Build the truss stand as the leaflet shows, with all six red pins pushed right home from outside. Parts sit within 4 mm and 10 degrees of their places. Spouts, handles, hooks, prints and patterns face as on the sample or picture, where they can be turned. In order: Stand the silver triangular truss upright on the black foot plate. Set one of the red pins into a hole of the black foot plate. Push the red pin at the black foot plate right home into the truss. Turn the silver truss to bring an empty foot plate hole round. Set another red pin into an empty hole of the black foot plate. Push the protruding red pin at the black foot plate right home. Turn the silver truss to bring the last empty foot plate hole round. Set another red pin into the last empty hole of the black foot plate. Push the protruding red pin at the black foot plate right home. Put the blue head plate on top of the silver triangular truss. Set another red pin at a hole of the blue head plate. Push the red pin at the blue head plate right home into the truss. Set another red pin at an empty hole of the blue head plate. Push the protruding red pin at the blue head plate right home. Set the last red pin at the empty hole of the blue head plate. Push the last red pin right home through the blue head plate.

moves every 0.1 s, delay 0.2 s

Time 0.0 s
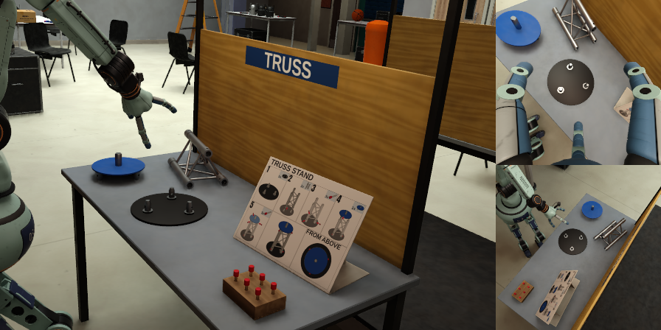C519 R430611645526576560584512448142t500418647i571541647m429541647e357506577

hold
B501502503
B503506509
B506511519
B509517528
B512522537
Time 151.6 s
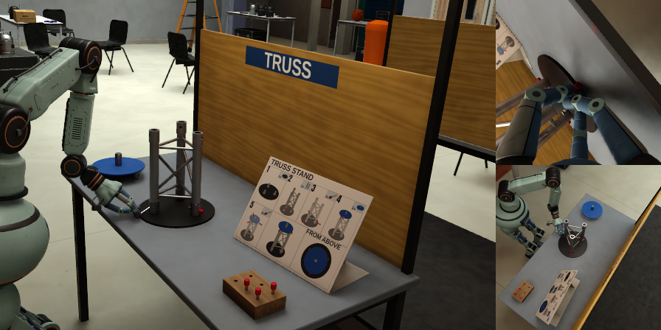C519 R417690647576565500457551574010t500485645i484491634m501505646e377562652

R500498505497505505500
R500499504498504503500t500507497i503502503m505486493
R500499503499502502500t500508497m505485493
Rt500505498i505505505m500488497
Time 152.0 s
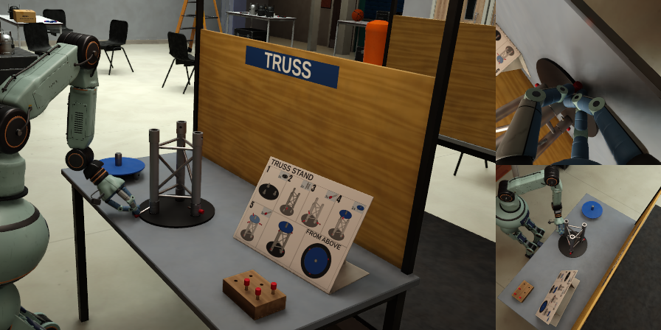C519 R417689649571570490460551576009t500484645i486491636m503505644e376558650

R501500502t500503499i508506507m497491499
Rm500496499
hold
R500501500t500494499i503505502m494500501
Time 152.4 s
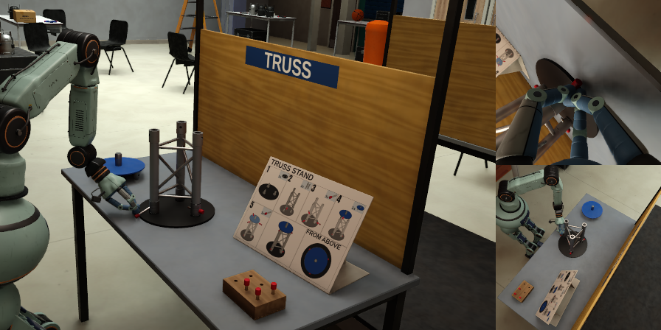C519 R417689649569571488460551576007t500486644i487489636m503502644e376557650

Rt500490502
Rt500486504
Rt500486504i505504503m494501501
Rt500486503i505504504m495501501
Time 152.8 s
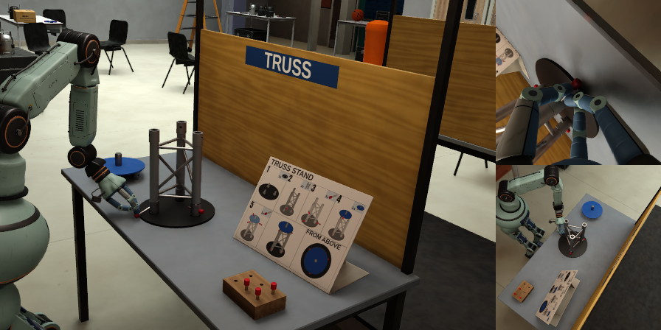C519 R417689650569571488460551576012t500477646i488492636m497504646e376558650

Rt500486502i505504504
Rt500486501i506505504
Rt500486501
Rt500486500i506505504m496498500
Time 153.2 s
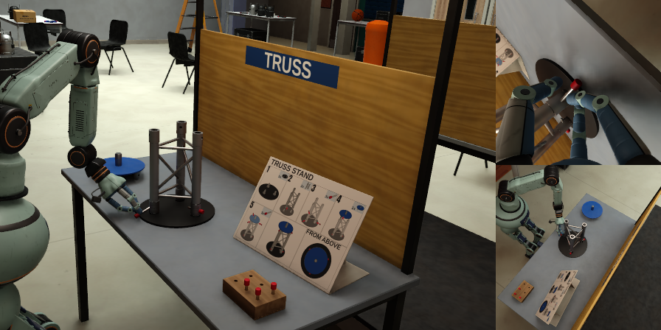C519 R417689649569571488460551576024t500459650i491494638m494506646e376558650

Rt500486499i506505504m494497500
Rt500486498i506506504
Rt500486498i506506504m498498500
Rt500486497i506506504
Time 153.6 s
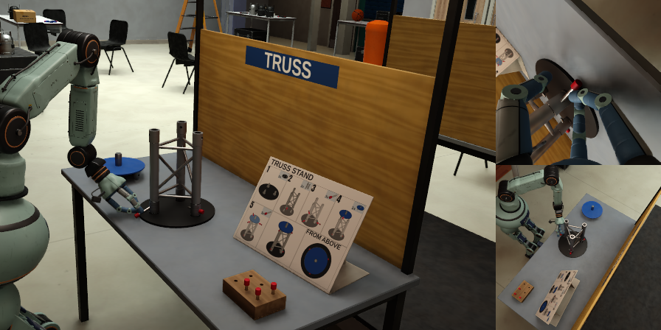C519 R417689649569571488460551576034t500442649i496495640m491506646e376557650

R500500500t500486497i506506504m502499500
R498500500t500486496i507506504
R494500499t500486495i507506504
R488498498t500486495i506505503
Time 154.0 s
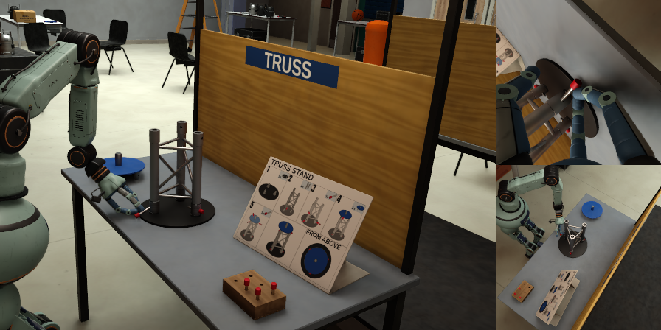C519 R416689650569571488460551576044t500424645i503501644m490505647e376557650

R482495498498500500500t500488495m501500500
R475492498494498500500t500491496i501501500
R472490499490496500500t500493497
R474490502484493501500t500495498
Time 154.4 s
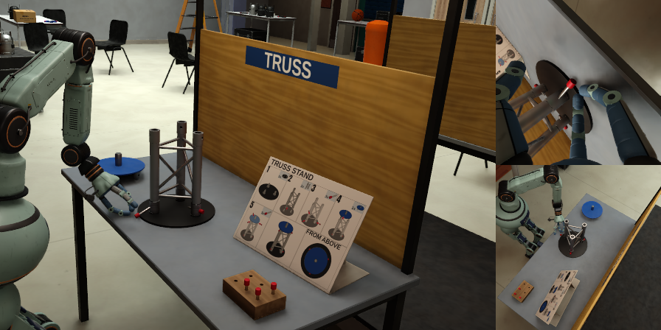C519 R410687649569571487460553575057t500410640i509505647m491505647e372556650

R479491505479491503500t500496498
R487494508475490505500t500496498
R494496509473489508500t500496498
R498497510473488512500
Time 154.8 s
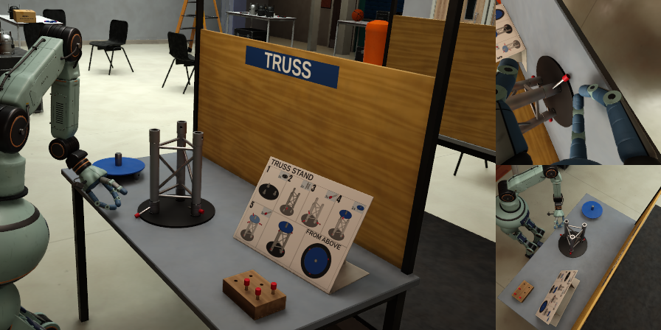C519 R400683651569568475448570549061t500403637i508505646m492505647e362554652

R501496510473488514500t500497499
R503496510474488516500t500497499
R504496510474488518500t500497499
R506496509475489518500t500496498
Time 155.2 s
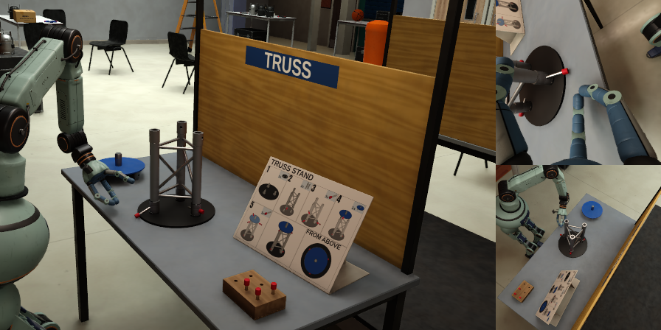C519 R399681655560569459428569509064t500399635i508505646m492505647e364556652

R507496509475489520500t500495497
R509496509475489521500t500494496
R510495508476490521500t500494495
R511495506476490523500t500494495
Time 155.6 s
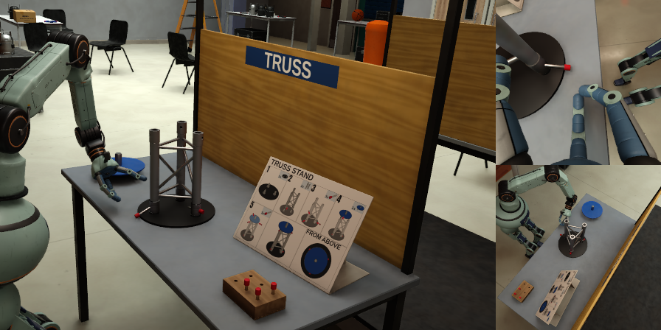C519 R402679658548567443412542476068t500393632i508505646m492505647e369560653

R512496505478491523500t500494494
R513497504481493520500
R512498502485495517500t500497497
R509498501490497512500
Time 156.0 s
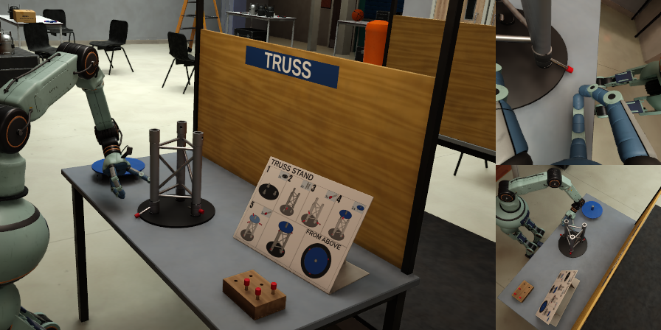C519 R407677660534560427410500457073t500386625i508505646m492505647e375570655

R506499500494498507500
hold
R500500500
hold
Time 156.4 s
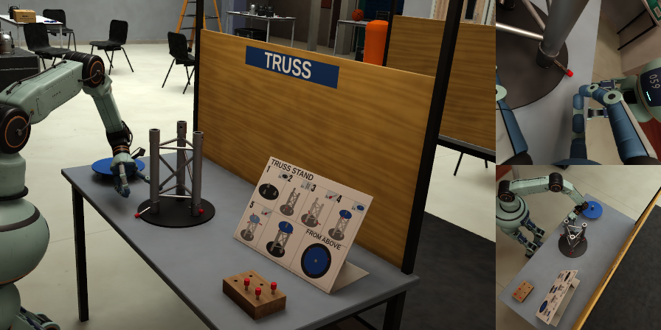C519 R409677660529556422412484456074t500384624i508505646m492505647e377574656

hold
hold
Rt500514512i499499500m502499500
Rt500515513
Rt500516513m501499500
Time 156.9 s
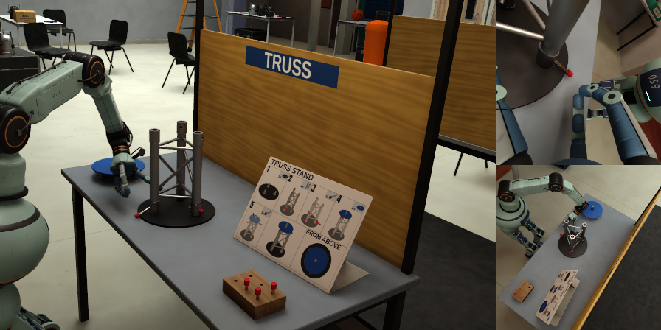C519 R409676660529556422412484455074t500384624i508505646m492505647e377574656

Rt500516510
hold
Rt500509504
Rt500508503
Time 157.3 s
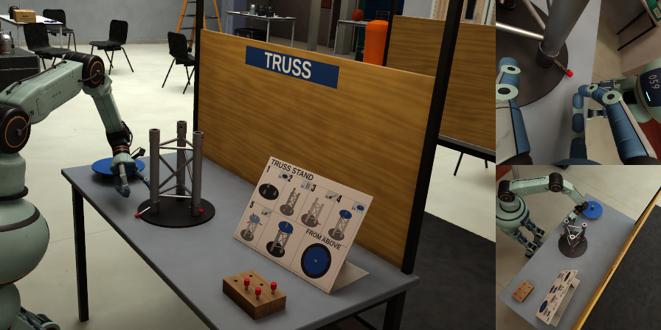C519 R409676660529556422412484455057t500408642i508504646m492504647e377574656

Rt500508502
Rt500509502
Rt500509502
Rt500507501
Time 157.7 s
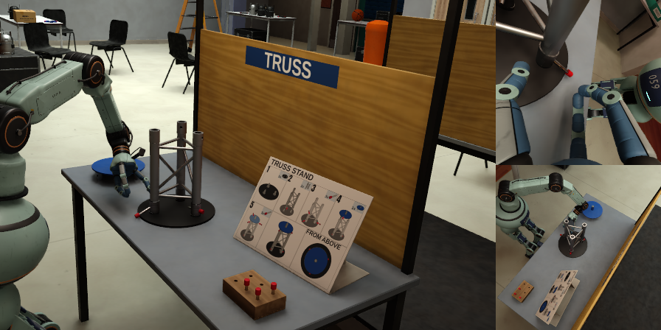C519 R409676660529556422412484455050t500418645i508504646m492504647e377574656

hold
hold
R498500500503500498500
R496500500507501494500
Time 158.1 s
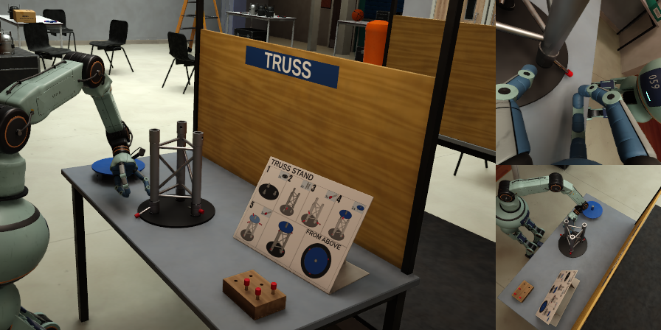C519 R409676660529556422412484455045t500425646i508504646m492504647e377574656

R493501499512502490500
R491502497517503486500
R490502496522504483500
R490502495526505482500
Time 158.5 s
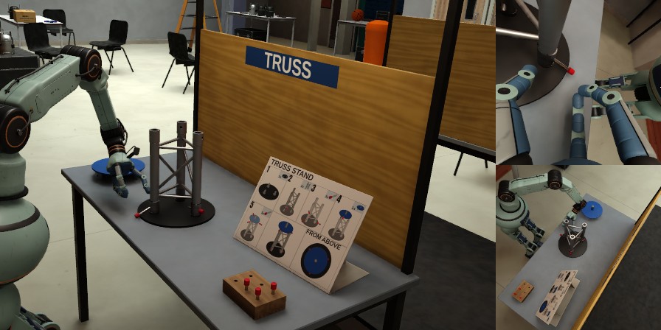C519 R407677660536563432410505457045t500425646i508504646m492504647e374566654

R492502493528506482500
R494502492528507483500
R495502492528508485500
R496501492527509486500
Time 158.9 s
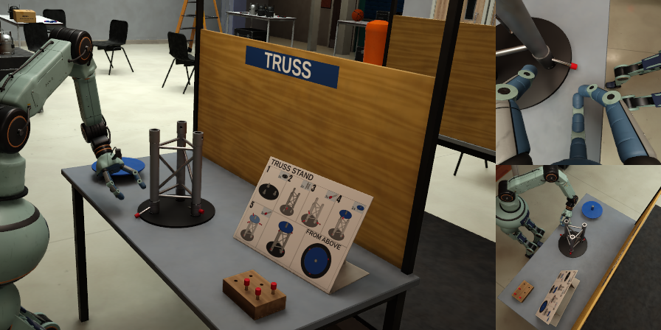C519 R404678658549573453413539471045t500425646i508504646m492504647e370556651

R498501491525509487500
R500502491525508489500
R501501492525508490500
R501501492524508491500
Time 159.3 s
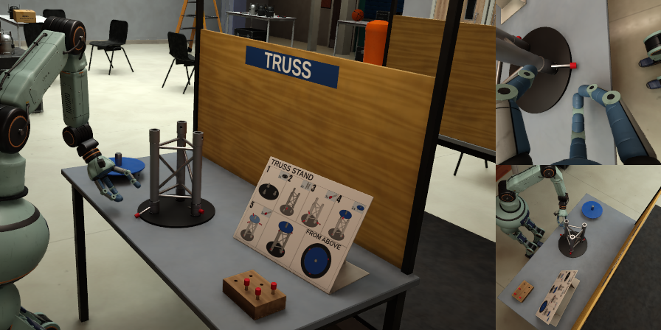C519 R403679655560576475422563501045t500425646i508504646m492504647e367548647

R501502491525508492500
R501502491525508493500
R501503491526508493500
R502504491527508494500
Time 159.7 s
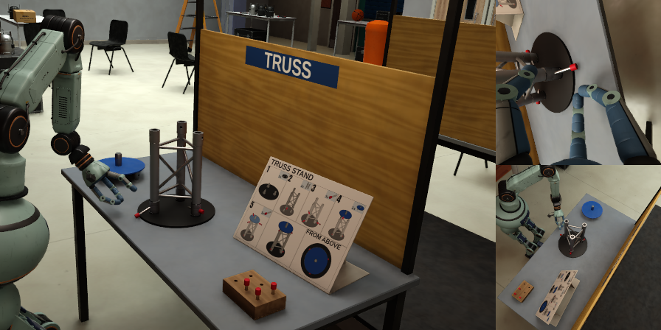C519 R403680651570572497434565538045t500425646i508504646m492504647e366548647

R503506489529508494500
R504508489530507495500
R503511490528506496500
R502513491524504497500
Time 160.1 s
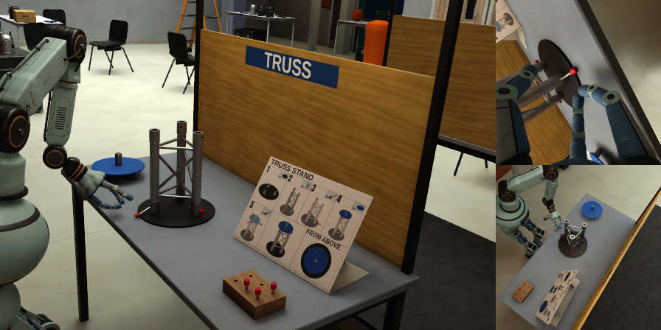C519 R405682647576563515445551566045t500425646i508504646m492504647e366555651

R502512493518503498500
R502509495512502499500
R501505498506501499500
hold
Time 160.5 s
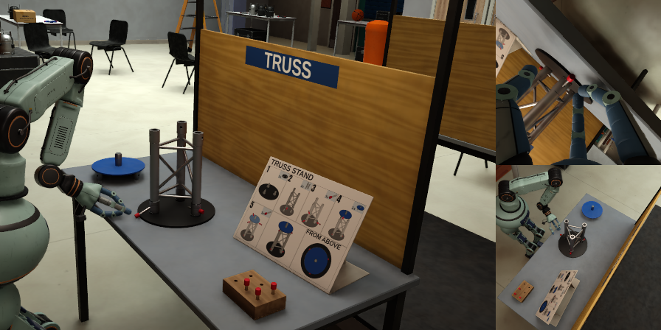C519 R406686644580553528451530582045t500425646i508504646m492504647e368572658

hold
hold
hold
R503500501500501500500t500517500i496498500m504498499
R507501503500502501500
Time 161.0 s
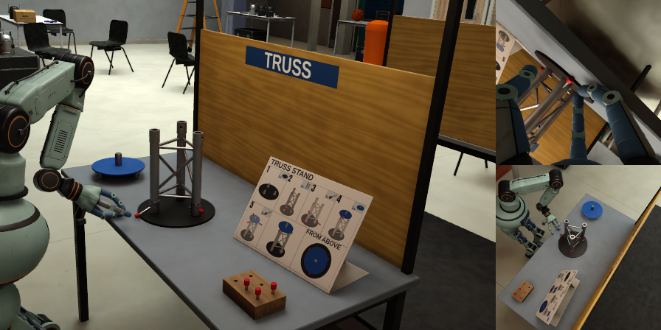C519 R406687644580552530452528583045t500425646i508504646m492504647e369575659

R513502505499503502500t500515500
R516504507498503503500t500509500m503499499
R516504507498503503500t500507500
R515505506t500506500
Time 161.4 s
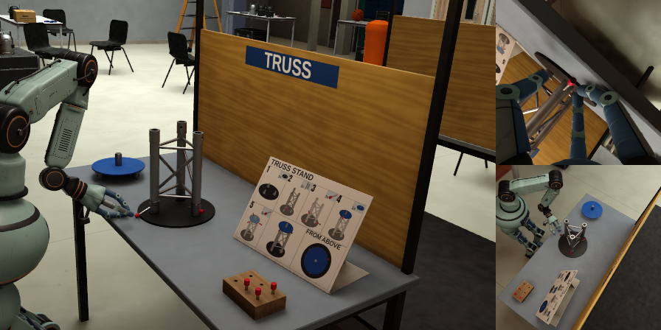C519 R410688646580553527454528584032t500442646i506503647m493503647e372574657

R513506505499501501500t500505500m504500499
R511507504t500505500
R509506503t500505500
R507506502t500505500i504503502
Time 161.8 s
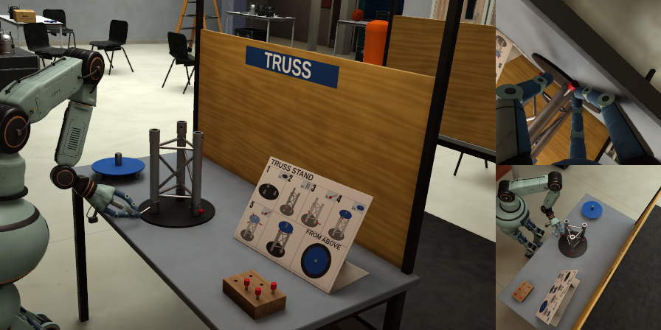C519 R416690648579556524455528585025t500450646i500499644m490503649e379571654

Rt500505500m506499497
Rt500505500
Rt500504500i506504503
Rt500504500
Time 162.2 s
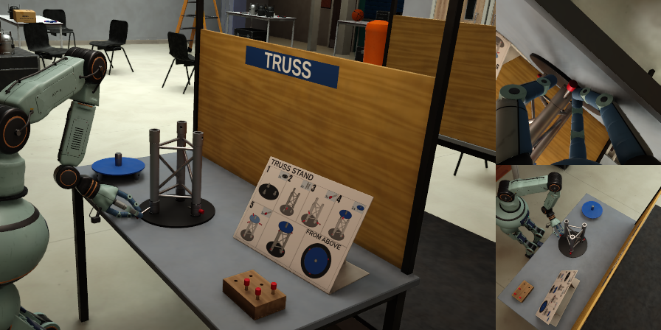C519 R417690648579557523455527585023t500456646i499498644m489504649e380570654

Rt500504500
Rt500505500m506498498
Rt500505500
Rt500505500
Rt500505500
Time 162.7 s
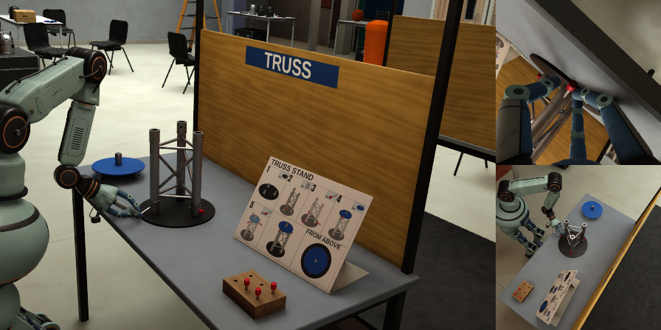C519 R417690648578557523455527585019t500461646i499498644m489504649e380570653

Rt500505500
Rt500505500
Rt500505500
Rt500505500
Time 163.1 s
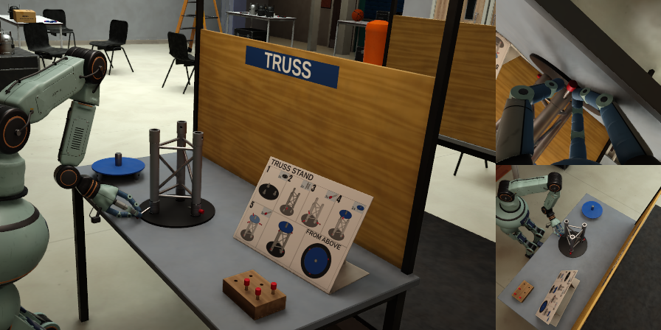C519 R417690648578557523455527585014t500468646i499498644m489504650e380570653

Rt500505500m505498497
Rt500505500
Rt500502499i503502501m508496495
Rt500508497i496498497m516492491
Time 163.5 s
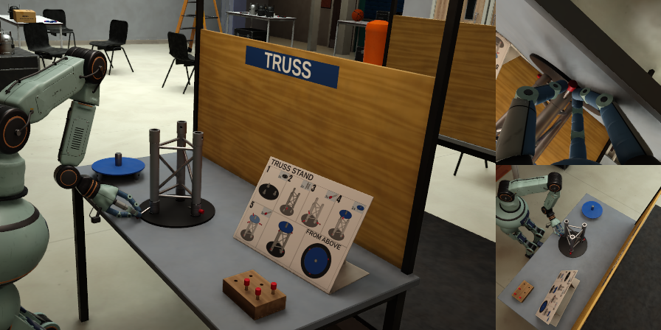C519 R417690648579557523455527585010t500474647i498498644m489504649e380570653

R503504501500501499500t500513494i490494491m523488485
R503503501499501500500t500515494i487493490m525487483
R503502502499502502500
R502501502498503504500t500511496i491496493m520490487
R502500503497503505500t500506498i495499498m515493492
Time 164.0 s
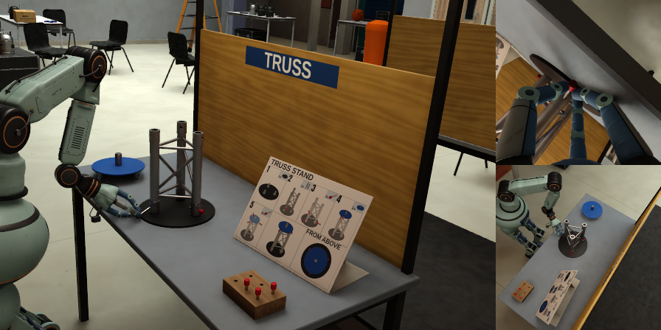C519 R417690648577560521456527585009t500475646i499498643m491503648e380568653

R502499503497502506500t500504499i497500499m512495494
R502498503497502507500
R502497503497503507500
R501497503497503507500
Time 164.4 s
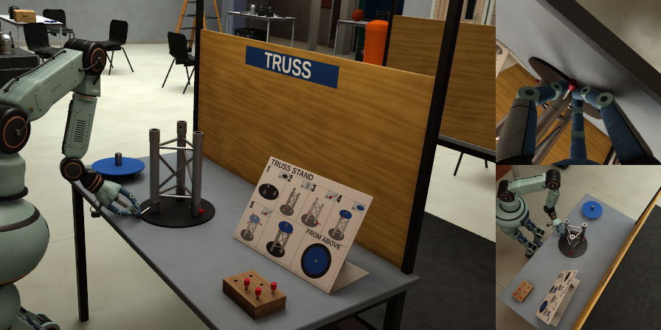C519 R417689649572567515457527586009t500474646i500497644m492504648e381561650

R501497503497502507500m512494494
R500497503497502507500t500504498
R500497503497503507500
R500497502496503507500t500503499
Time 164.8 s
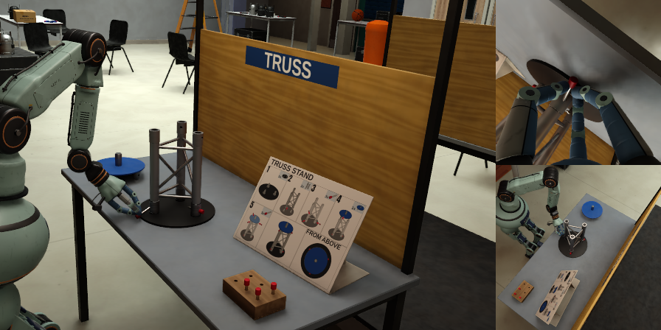C519 R417688650566575510457526586007t500476646i501495644m494503648e382554646

R500497501496503507500t500502500m510494494
R500497502497503507500t500502500i494503498m510493493
R500498502498502506500t500503499i493502497m511492492
R500498502498501505500t500501502i503508503m501498499
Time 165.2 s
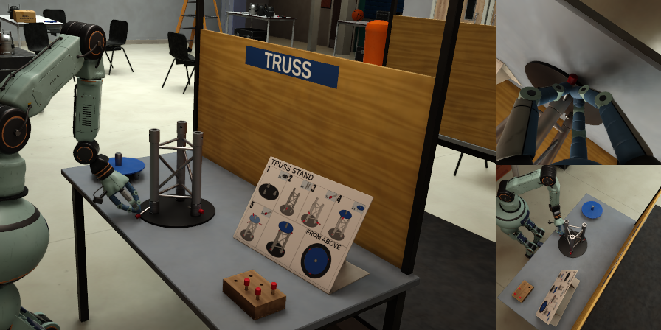C519 R417687651558582503459526587005t500480645i501494643m496504648e382549642

R500498501499501503500t500501502
Rt500502502
Rt500505500
Rt500506500i501505502
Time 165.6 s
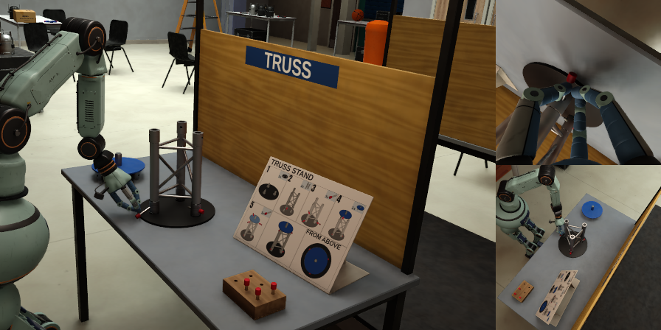C519 R417687651554584501459525587005t500481647i503497644m495506648e383547641

Rt500506500
Rt500505500
Rt500506499m502497498
Rt500495499i503505500m496501500
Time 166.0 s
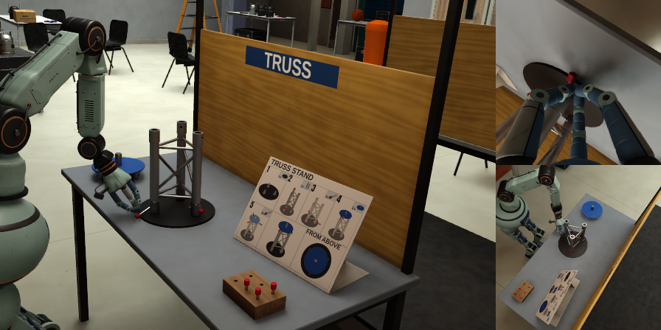C519 R417687651554584501459525587002t500486647i505500646m494505648e383547641

Rt500494500i503504500
Rt500486504m498501499
Rt500486503m500500498
Rt500486503i501501500
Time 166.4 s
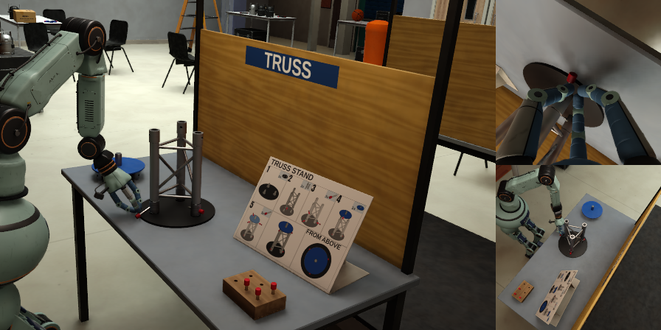C519 R417687651554584501459525587010t500481648i508504647m490506648e383547641

Rt500486502
Rt500486502
Rt500485501
Rt500485500
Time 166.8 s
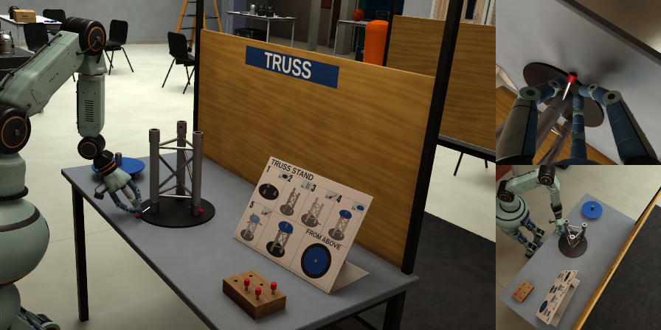C519 R417687651554584501459525587022t500463652i508505647m491505646e383547641

Rt500485499
Rt500485499
Rt500485498
Rt500485497
